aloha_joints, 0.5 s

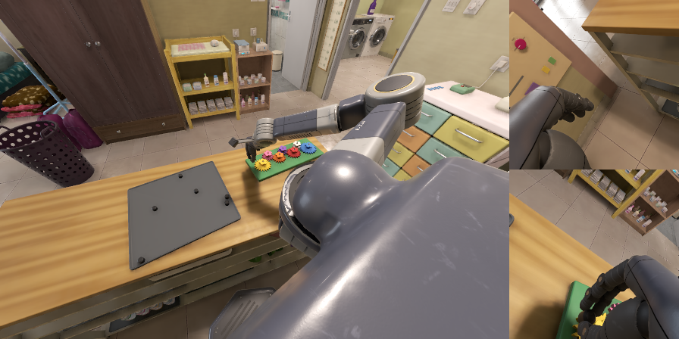R joints 86 102 -115 105 56 -43 73, 439 -462 905, 0 0 -100, 84 -54 0, 11, tips 15 32 124, 24 57 125, 7 59 125, -10 43 56, -22 42 51. L joints 108 4 -62 127 12 -92 -10, 331 410 875, 0 0 -100, -87 -50 0, 96, tips 15 12 123, 21 -106 124, 4 -106 125, -13 -107 122, -28 -104 102. Torso joints 561. Base. Head -50 48. Camera 83 -61 1421, 43 -51 -74, -76 -65 0
[1.877, 0.068, -1.083, 2.208, 0.207, -1.604, -0.176, 1.00, 0.015, 0.012, 0.123, 0.021, -0.106, 0.124, 0.004, -0.106, 0.125, -0.013, -0.107, 0.122, -0.028, -0.104, 0.102, 1.500, 1.781, -2.011, 1.835, 0.974, -0.758, 1.275, 0.11, 0.015, 0.032, 0.124, 0.024, 0.057, 0.125, 0.007, 0.059, 0.125, -0.010, 0.043, 0.056, -0.022, 0.042, 0.051, 0.561, 0.000, 0.000, 0.000, -0.865, 0.835]

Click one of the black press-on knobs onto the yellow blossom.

[1.877, 0.067, -1.083, 2.207, 0.206, -1.602, -0.177, 1.00, 0.015, 0.012, 0.123, 0.021, -0.106, 0.124, 0.004, -0.106, 0.125, -0.013, -0.107, 0.122, -0.028, -0.104, 0.102, 1.569, 1.727, -2.068, 1.732, 0.952, -0.686, 1.229, 0.00, 0.017, 0.041, 0.122, 0.023, 0.051, 0.124, 0.006, 0.054, 0.123, -0.010, 0.043, 0.056, -0.021, 0.041, 0.052, 0.561, 0.000, 0.000, 0.000, -0.865, 0.835]
